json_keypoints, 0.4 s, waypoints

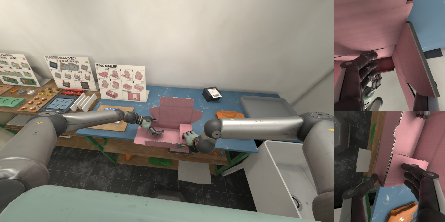R 444 -92 896, 43 14 -89, 83 32 45, 59, tips 0 -35 145, 23 34 146, 0 42 146, -23 43 147. L 560 92 864, 9 -87 -49, 96 -5 26, 52, tips 0 36 145, 23 -35 147, 0 -34 146, -23 -34 147. Base. Head 6 49. Camera 131 9 1538, 65 7 -76, 10 -99 0
{"right": {"points": [393.1, -108.6, 1003.7, 411.3, -104.6, 878.8, 477.2, -79.3, 914.1], "thumb": [0.0, -34.9, 144.8], "index": [23.0, 34.2, 146.3], "middle": [0.0, 41.7, 146.4], "ring": [-23.0, 43.3, 146.9]}, "left": {"points": [549.6, 196.5, 922.1, 595.0, 90.4, 873.1, 525.2, 93.9, 854.3], "thumb": [0.0, 36.1, 145.0], "index": [23.0, -34.7, 146.7], "middle": [0.0, -34.0, 146.5], "ring": [-23.0, -34.2, 146.7]}, "base": [0.0, 0.0, 0.000], "head": [0.104, 0.854]}

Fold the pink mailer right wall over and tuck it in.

{"right": {"points": [393.6, -108.4, 1003.9, 414.1, -103.5, 880.2, 475.3, -80.0, 912.9], "thumb": [0.0, -36.3, 144.9], "index": [23.0, 34.4, 146.4], "middle": [0.0, 34.9, 146.4], "ring": [-23.0, 35.2, 146.9]}, "left": {"points": [550.0, 196.7, 921.9, 594.2, 90.6, 872.7, 526.6, 94.1, 854.5], "thumb": [0.0, 33.8, 144.1], "index": [23.0, -39.8, 147.6], "middle": [0.0, -34.5, 147.0], "ring": [-23.0, -34.6, 146.8]}, "base": [-0.2, 0.0, 0.000], "head": [0.107, 0.854]}
